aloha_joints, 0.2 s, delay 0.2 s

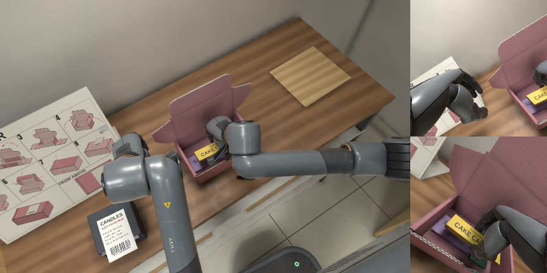R joints 28 15 -60 93 -2 -75 66, 531 46 65, 0 -1 -100, 100 7 0, 28, tips 16 19 124, 25 64 124, 6 64 125, -14 42 56. L joints -1 13 -5 128 9 -84 21, 516 248 199, 8 -14 -99, -99 -9 -7, 33, tips 17 -22 123, 26 -71 124, 6 -72 124, -13 -40 67. Torso joints 762. Base. Camera 158 201 858, 46 -15 -88, -43 -90 -7
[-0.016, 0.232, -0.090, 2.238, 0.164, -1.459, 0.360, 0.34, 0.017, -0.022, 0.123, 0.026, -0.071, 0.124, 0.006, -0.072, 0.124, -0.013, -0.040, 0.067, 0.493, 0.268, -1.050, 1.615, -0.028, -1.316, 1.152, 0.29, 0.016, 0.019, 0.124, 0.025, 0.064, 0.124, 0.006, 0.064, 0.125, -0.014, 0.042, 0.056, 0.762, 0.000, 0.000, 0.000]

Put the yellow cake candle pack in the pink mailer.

[-0.016, 0.231, -0.090, 2.238, 0.164, -1.459, 0.360, 0.34, 0.017, -0.023, 0.123, 0.026, -0.071, 0.124, 0.006, -0.072, 0.124, -0.013, -0.040, 0.067, 0.469, 0.258, -1.073, 1.535, -0.064, -1.228, 1.182, 0.14, 0.019, 0.040, 0.119, 0.024, 0.055, 0.121, 0.006, 0.053, 0.120, -0.013, 0.042, 0.056, 0.762, 0.000, 0.000, 0.000]
